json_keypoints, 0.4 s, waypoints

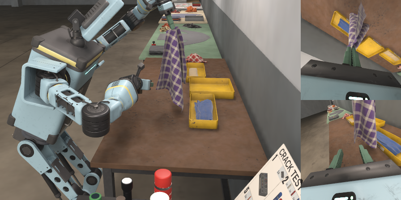R 423 36 212, 22 93 -31, 97 -23 -1, 50. L 540 198 464, 35 0 -94, -34 93 -13, 2. Base. Camera 633 -1402 701, -12 92 -37, 99 12 -1
{"right": {"points": [396.8, -75.4, 249.0, 389.3, 43.8, 212.3, 457.4, 27.4, 211.9]}, "left": {"points": [498.4, 197.8, 576.7, 536.4, 208.2, 462.8, 544.0, 187.5, 465.6]}, "base": [0.0, 0.0, 0.000]}

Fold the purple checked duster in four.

{"left": {"points": [498.1, 197.5, 576.7, 536.5, 206.9, 463.0, 543.3, 188.2, 465.5]}, "base": [0.1, 0.0, 0.000]}
